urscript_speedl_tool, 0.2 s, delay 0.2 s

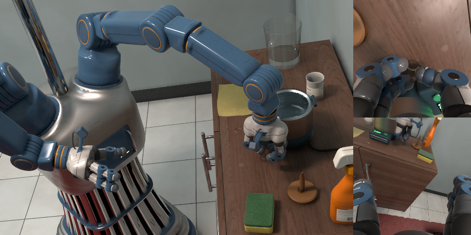R -303 812 795, 94 33 -7, 3 -27 -96, 115, tips 0 -72 116, 15 70 117, -15 70 117. L 75 882 850, -2 100 0, -91 -2 42, 4, tips 0 16 108, 16 -15 112, -15 -8 109. Camera 940, -12 65 75, 98 18 0

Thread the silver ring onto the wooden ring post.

speedl(in_tool([0.000, 0.000, 0.000, 0.00, 0.00, 0.00]), a=5) # right
rq_move(0) # right
set_thumb([0.000, 0.000, 0.000]) # right
set_index([0.000, 0.000, 0.000]) # right
set_middle([0.000, 0.000, 0.000]) # right
speedl(in_tool([0.091, -0.088, -0.058, 0.45, 0.37, -1.26]), a=5) # left
rq_move(255) # left
set_thumb([0.000, 0.000, 0.000]) # left
set_index([0.000, 0.000, 0.000]) # left
set_middle([0.000, 0.000, 0.000]) # left
